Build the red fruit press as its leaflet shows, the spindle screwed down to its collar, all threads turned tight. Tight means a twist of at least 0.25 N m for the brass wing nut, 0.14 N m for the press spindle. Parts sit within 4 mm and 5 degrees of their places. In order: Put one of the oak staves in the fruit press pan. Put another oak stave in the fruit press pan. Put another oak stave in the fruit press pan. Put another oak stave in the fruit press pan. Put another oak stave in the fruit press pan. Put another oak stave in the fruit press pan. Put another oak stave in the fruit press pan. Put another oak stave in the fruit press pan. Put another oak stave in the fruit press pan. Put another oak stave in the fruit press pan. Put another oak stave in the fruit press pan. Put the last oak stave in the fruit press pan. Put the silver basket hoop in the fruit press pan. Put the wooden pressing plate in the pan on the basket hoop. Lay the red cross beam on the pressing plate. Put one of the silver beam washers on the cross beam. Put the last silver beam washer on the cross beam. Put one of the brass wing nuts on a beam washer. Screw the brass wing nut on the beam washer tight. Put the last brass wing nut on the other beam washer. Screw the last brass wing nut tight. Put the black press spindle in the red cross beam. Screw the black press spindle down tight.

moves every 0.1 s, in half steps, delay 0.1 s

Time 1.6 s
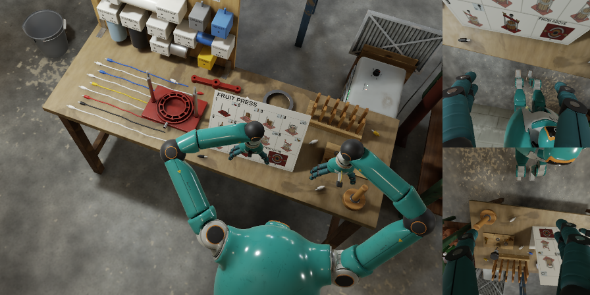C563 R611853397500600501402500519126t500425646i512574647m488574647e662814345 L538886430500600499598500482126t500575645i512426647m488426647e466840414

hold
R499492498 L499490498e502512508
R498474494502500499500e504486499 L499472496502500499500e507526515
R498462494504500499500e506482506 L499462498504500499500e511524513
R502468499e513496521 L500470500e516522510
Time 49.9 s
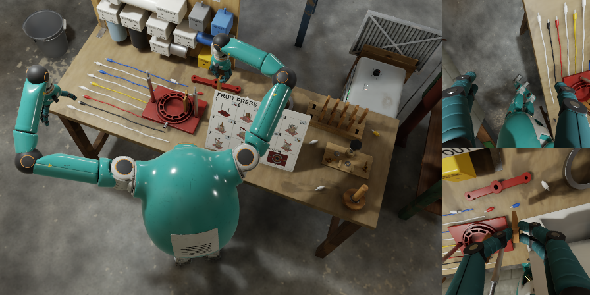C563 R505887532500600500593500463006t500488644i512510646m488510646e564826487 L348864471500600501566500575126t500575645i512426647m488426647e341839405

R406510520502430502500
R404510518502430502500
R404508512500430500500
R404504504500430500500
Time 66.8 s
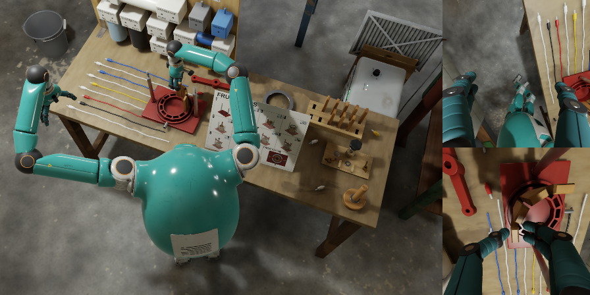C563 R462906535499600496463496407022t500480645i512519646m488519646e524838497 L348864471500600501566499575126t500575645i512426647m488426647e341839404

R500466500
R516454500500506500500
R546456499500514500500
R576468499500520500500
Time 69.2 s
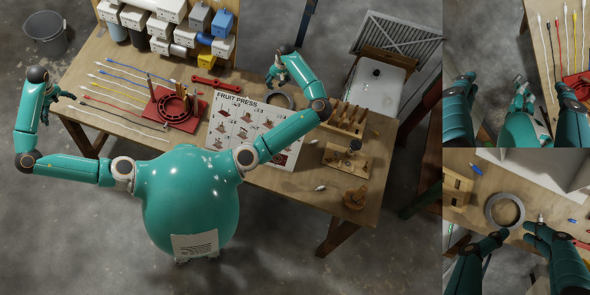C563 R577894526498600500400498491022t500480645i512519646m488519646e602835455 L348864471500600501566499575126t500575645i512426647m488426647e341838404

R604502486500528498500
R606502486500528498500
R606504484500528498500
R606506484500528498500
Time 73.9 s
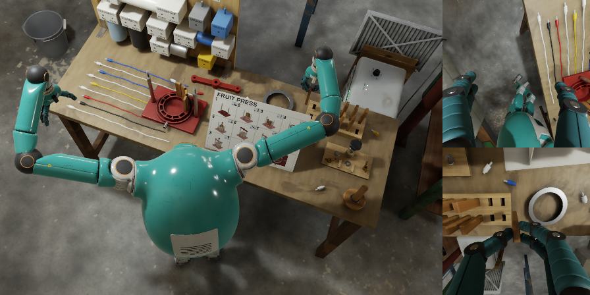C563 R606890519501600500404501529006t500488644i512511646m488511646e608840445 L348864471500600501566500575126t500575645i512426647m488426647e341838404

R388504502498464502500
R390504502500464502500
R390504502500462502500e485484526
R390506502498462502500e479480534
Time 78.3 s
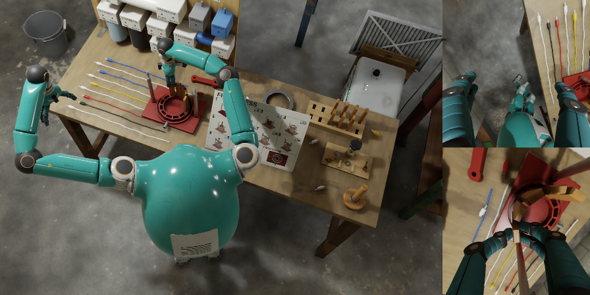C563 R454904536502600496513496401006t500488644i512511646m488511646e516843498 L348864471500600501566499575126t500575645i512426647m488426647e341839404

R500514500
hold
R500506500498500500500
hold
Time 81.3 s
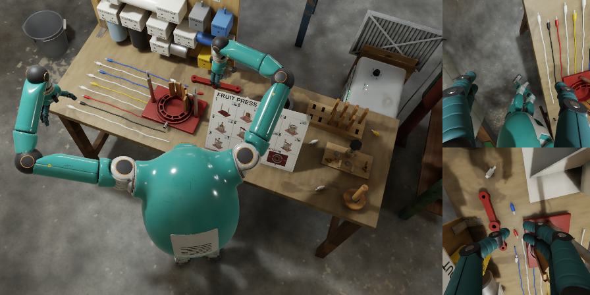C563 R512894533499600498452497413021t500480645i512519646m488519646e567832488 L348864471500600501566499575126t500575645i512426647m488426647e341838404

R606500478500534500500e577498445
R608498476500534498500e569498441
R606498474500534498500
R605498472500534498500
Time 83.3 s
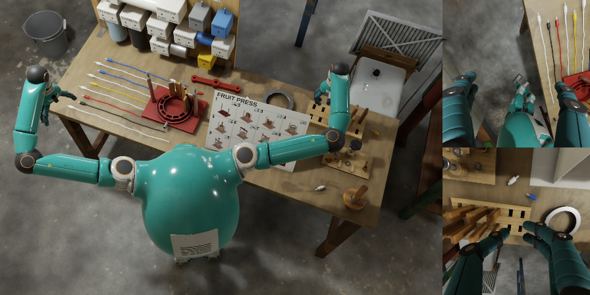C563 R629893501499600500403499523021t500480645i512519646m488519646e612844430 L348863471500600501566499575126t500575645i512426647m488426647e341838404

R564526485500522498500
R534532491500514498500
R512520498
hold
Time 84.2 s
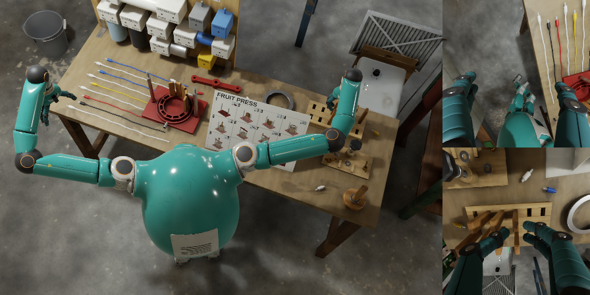C563 R642899498500600500407500537021t500480645i512519646m488519646e612844430 L348864471500600501566499575126t500575645i512426647m488426647e341838404

R502540500
R500534500
R500520500
R500506500
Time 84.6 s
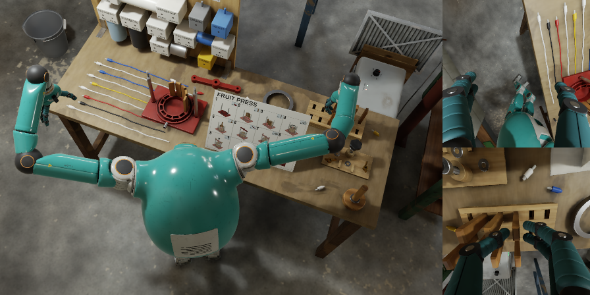C563 R642907498500600500407500537021t500480645i512519646m488519646e612845430 L348864471500600501566499575126t500575645i512426647m488426647e341838404

R500502500500502500500
Rt500504500i500496500m500497500
Rt500505500m500496500
Rt500505500i500496500
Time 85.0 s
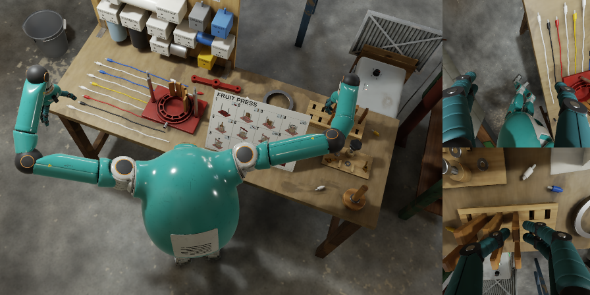C563 R642908498500600500407500538017t500483646i512517646m488517646e612845430 L348864471500600501566499575126t500575645i512426647m488426647e341838404

Rt500505500i500495500m500496500
Rt500505500i500495500m500496500
Rt500505500m500496500
Rt500501500i500499500m500501500
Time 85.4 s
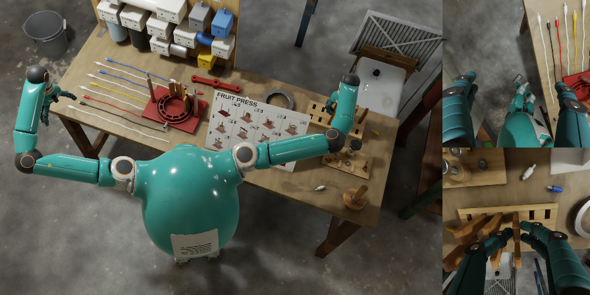C563 R642908498500600500407500538009t500487646i512513647m488514647e612845430 L348864471500600501566499575126t500575645i512426647m488426647e341838404

Rt500511495i500492497m500493497
R500500500t500521488i500484492m500484493
Rt500528482i500477488m500478489
Rt500527484i500478489
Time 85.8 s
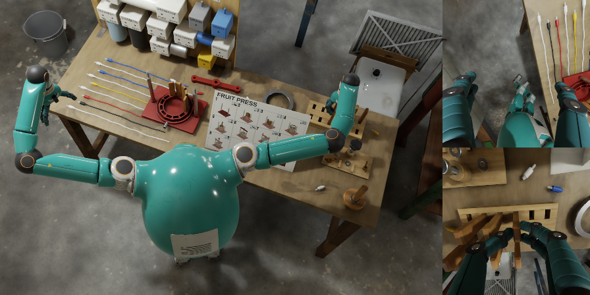C563 R642908498500600500407500538007t500489645i512512646m488513646e612845430 L348864471500600501566500575126t500575645i512426647m488426647e341838404

Rm500478490
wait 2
R500478500
R500454500500496500500
R496438502500486500500
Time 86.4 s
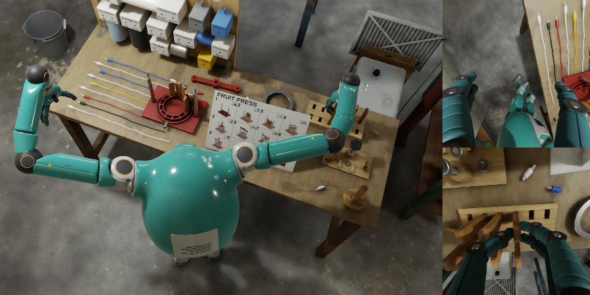C563 R642904498500600500407500538006t500490645i512512646m488513646e612845430 L348864471500600501566500575126t500575645i512426647m488426647e341838404

R488430504500472500500
R464424509500452500500
R442424515500434498500
R428430519500428498500
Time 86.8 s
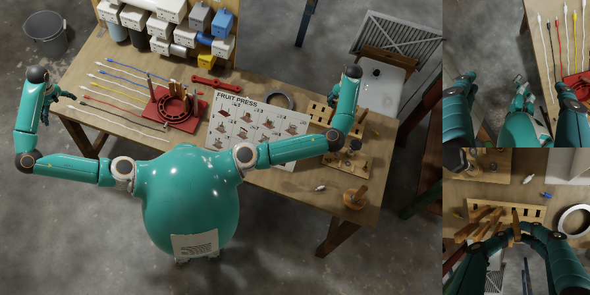C563 R636889500500600501401500510006t500490644i512512646m488513646e612844431 L348864471500600501566500575126t500575645i512426647m488426647e341838404

R420436522498428500500
R414442524498426500500
R412448526500426500500
R413452528500428500500
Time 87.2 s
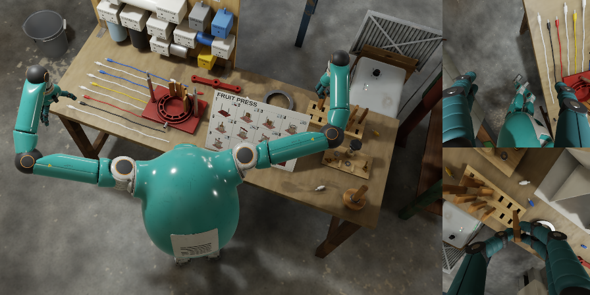C563 R621876504501600500407501462006t500490644i512512646m488513646e611842434 L348864471500600501566500575126t500575645i512426647m488426647e341838404

R411456528498428502500
R409462530498428502500
R407466532500428500500
R407472536500428500500e473470547
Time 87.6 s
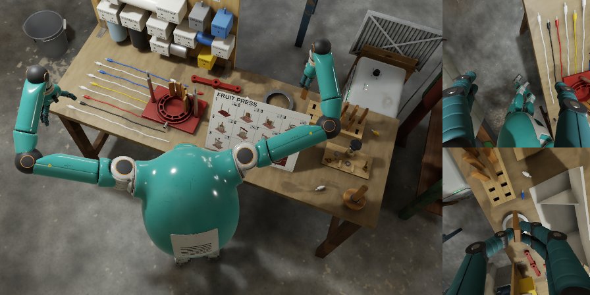C563 R598866511500600500447500415006t500490644i512512646m488513646e607837445 L348864471500600501566500575126t500575645i512426647m488426647e341838404

R407476536498428500500e469468549
R407480536500428502500
R405490536500428502500
R403490536500428502500
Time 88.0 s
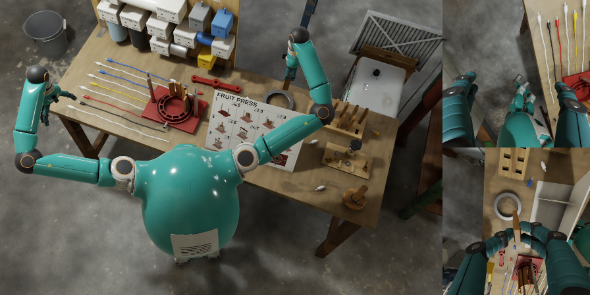C563 R580861518501600500493500400006t500490644i512512646m488513646e601832454 L348864471500600500566500575126t500575645i512426647m488426647e341839405

R403494534500428500500
R403498530500428500500
R400500526500428502500
R398500522500428502500
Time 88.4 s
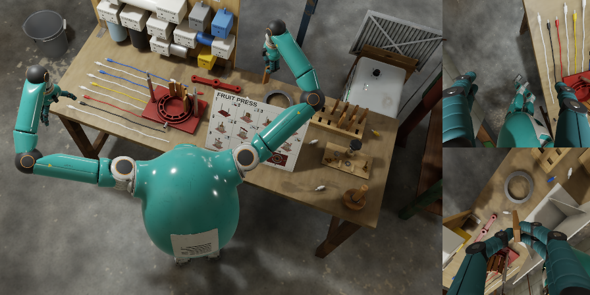C563 R559860526501600500546500411006t500490644i512512646m488513646e592828465 L348864471500600501566500575126t500575645i512426647m488426647e341839405

R400500518500428500500t500525485i500478489m500478489e449486545
R398500512500428500500e445482541
R398500506500428502500
R396502500500428502500
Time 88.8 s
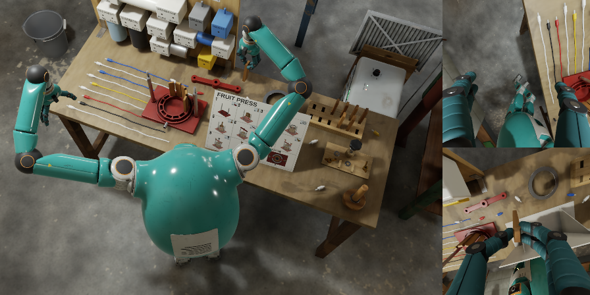C563 R533860530501600500589500455006t500490644i512512646m488513646e577825478 L348864471500600501566500575126t500575645i512426647m488426647e341838404

R398498496500428502500
R398498492500428500500
R396498488500426500500
R396500486498428502500
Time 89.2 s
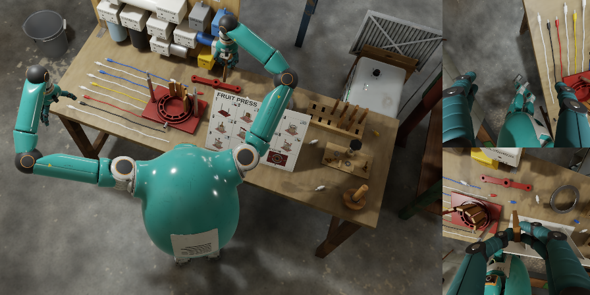C563 R513860529500600500600500502006t500490644i512512646m488513646e567824484 L348864471500600501566500575126t500575645i512426647m488426647e341838404

R398502484498428502500e427496527
R400502484500428500500e426494519
R398502482500426502500
R398506482500428502500
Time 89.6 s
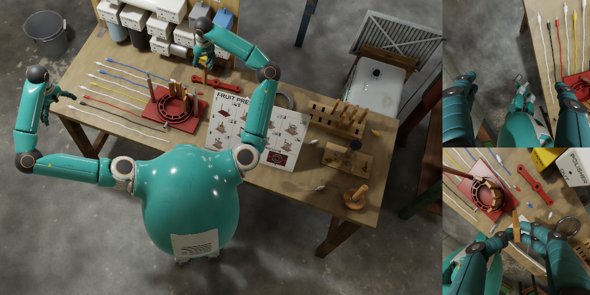C563 R487860525501600500580500560006t500490644i512512646m488513646e547824491 L348863471500600501566500575126t500575645i512426647m488426647e341838404

R398514486500428502500
R398520490500428502500
R402528492500428500500
R408540500500426500500
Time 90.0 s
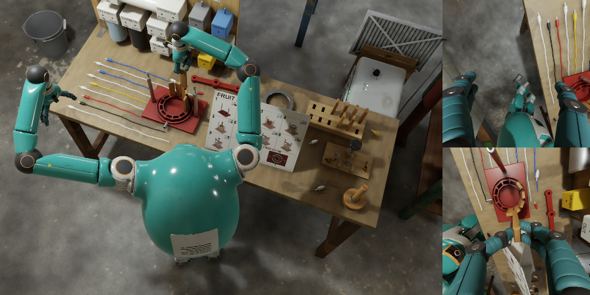C563 R468862523500600499543501591006t500490644i512512646m488513646e532826493 L348864471500600501566500575126t500575645i512426647m488426647e341838404

R418554510500428502500
R432570521500428502500
R449582531500426502500
R469586537500430502500
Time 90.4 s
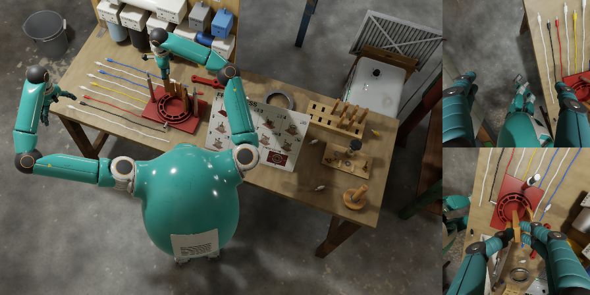C563 R448876525501600499482501598006t500490644i512512646m488513646e512837495 L348864471500600501566500575126t500575645i512426647m488426647e341838404

R483582536500434502500
R493566526502450502500
R498548514502468502500
R500524506500484500500
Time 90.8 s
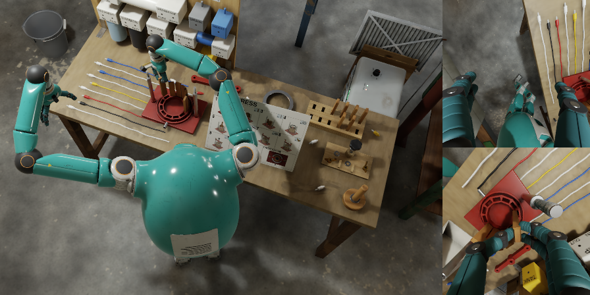C563 R445893532500600500443501582006t500490644i512512646m488513646e509846496 L348864471500600501566500575126t500575645i512426647m488426647e341838404

R500508502500494500500
hold
hold
R508506500504502504500
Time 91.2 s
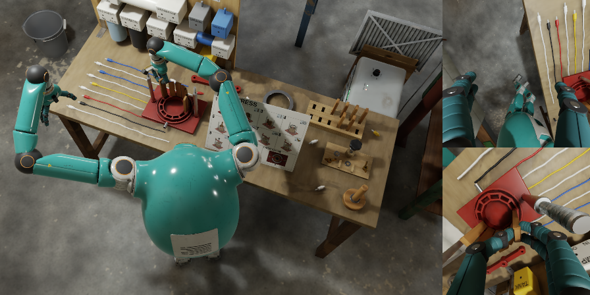C563 R445895532500600500439501579006t500490644i512512646m488513646e509846496 L348864471500600501566499575126t500575645i512426647m488426647e341838404

R514510500506502506500t500525486i500477489e540496511
R514512500506502506500e534496509
R508510498504500504500
R502512498
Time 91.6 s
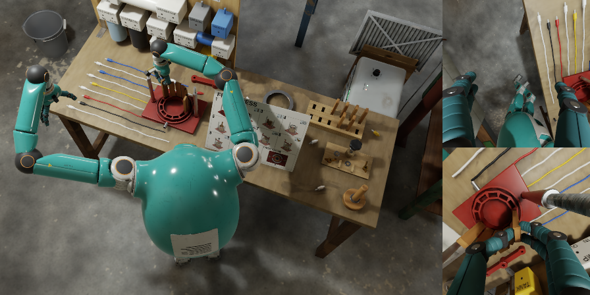C563 R447897532497600504440495579006t500490645i512512646m488513646e516846498 L348863471500600501566499575126t500575645i512426647m488426647e341838404

R500516500
R500514502
R500514500
R500518498
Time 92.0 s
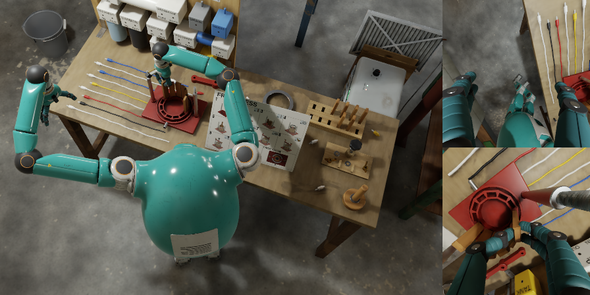C563 R447900532497600504439495579006t500490645i512512646m488513646e516848499 L348864471500600501566500575126t500575645i512426647m488426647e341838404

R500522500
R500524500
R500522500
R500514500
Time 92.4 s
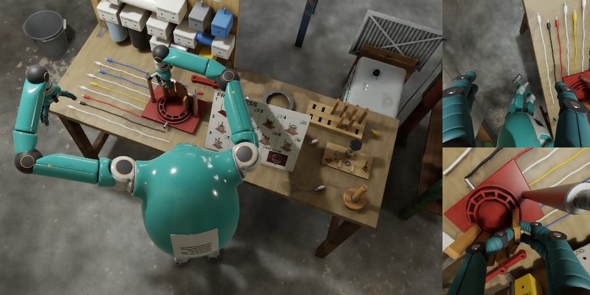C563 R447905532497600504439495579006t500490645i512512646m488513646e517851499 L348864471500600501566500575126t500575645i512426647m488426647e341838404

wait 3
Rt500513494i500488495m500488495
Rt500499500i500499500m500499500
Rt500498500i500501500m500501500
Rt500498500i500503500m500503500
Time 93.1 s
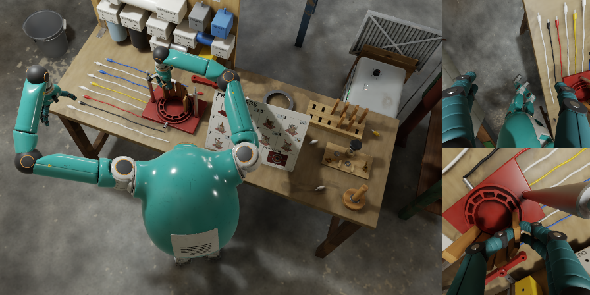C563 R447906532497600504439495579007t500489645i512512646m488513646e517851499 L348864471500600501566500575126t500575645i512426647m488426647e341838404

Rt500498500i500504500m500504500
Rt500495500i500505500m500506500
Rt500494500
Rm500502500
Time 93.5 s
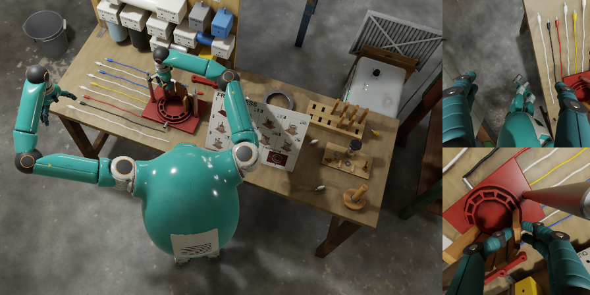C563 R447906532497600504439495579015t500485645i512516646m488517646e517851499 L348864471500600501566500575126t500575645i512426647m488426647e341838404

hold
hold
R500488500
R500466500
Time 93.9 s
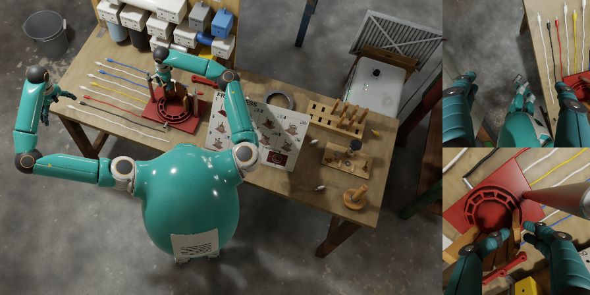C563 R447906532497600504439495579022t500480645i512519646m488519646e517850499 L348864471500600501566499575126t500575645i512426647m488426647e341838404

R518454502
R548456501
R578466504
R598478504
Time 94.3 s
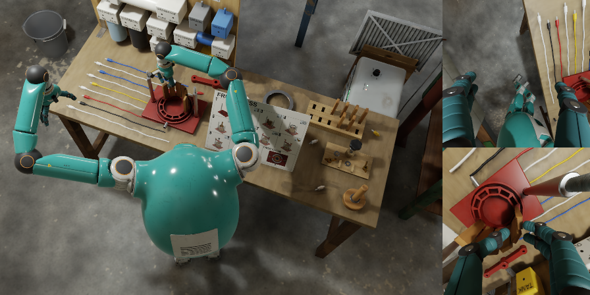C563 R452898532496600504439494579022t500480645i512519646m488519646e521847499 L348864471500600501566499575126t500575645i512426647m488426647e341838404

R608486504498506502500
R608488504496516504500
R608492502494524506500
R608494502492530508500
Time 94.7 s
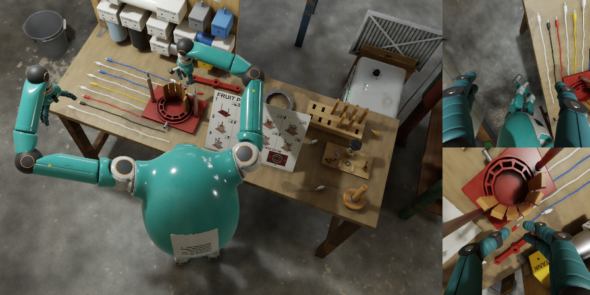C563 R474894534495600504444494583022t500480645i512519646m488519646e544845500 L348864471500600501566499575126t500575645i512426647m488426647e341838404

R606496500492534508500e599498470
R604496498494536508500e595496462
R602496496494536510500e593500456
R602498496494536512500e591500448
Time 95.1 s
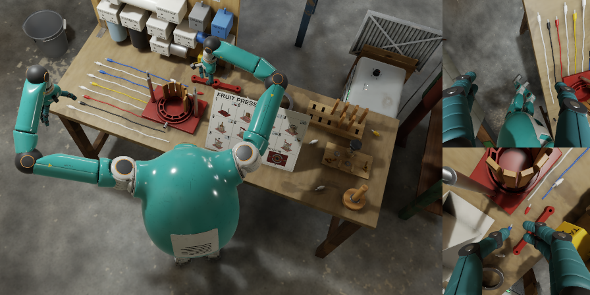C563 R498893533489599501466495594022t500480645i512519646m488519646e566845493 L348864471500600501566499575126t500575645i512426647m488426647e341838404

R602502494496536512500
R600498492498536512500
R600502488496536510500
R602502486498536510500
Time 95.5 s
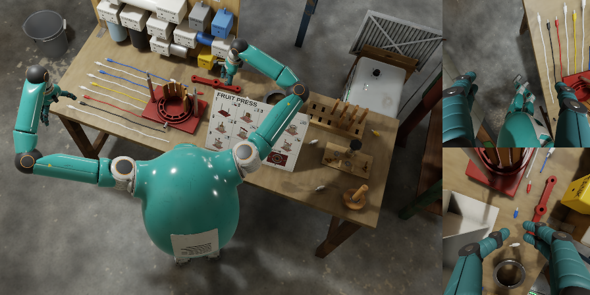C563 R523892532479598504497495600022t500480645i512519646m488519646e590846477 L348864471500600501566499575126t500575645i512426647m488426647e341838404

R602502486500536512500
R600502484500536512500
R600502484500534512500
R598502482502534512500
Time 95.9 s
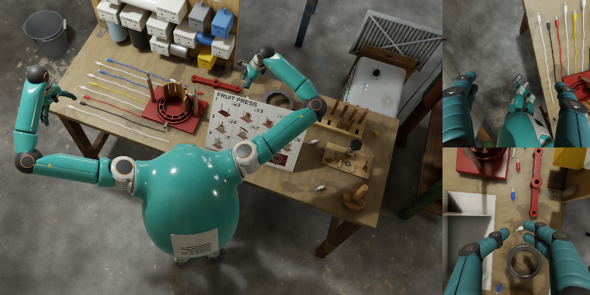C563 R545893529472595511525496597022t500480645i512519646m488519646e603844458 L348864471500600501566499575126t500575645i512426647m488426647e341838404

R598502480504536512500
R600500480504536510500
R600500480504536510500
R600500480504536510500
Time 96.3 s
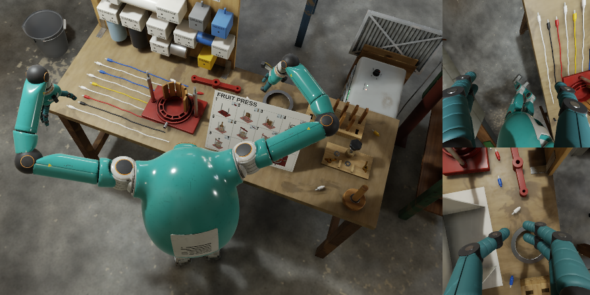C563 R564893525469593521547497588022t500480645i512519646m488519646e609842443 L348864471500600501566499575126t500575645i512426647m488426647e341838404

R600500478506536510500e507486426
R598500478508536510500
R598498478508536510500
R598498478508536508500
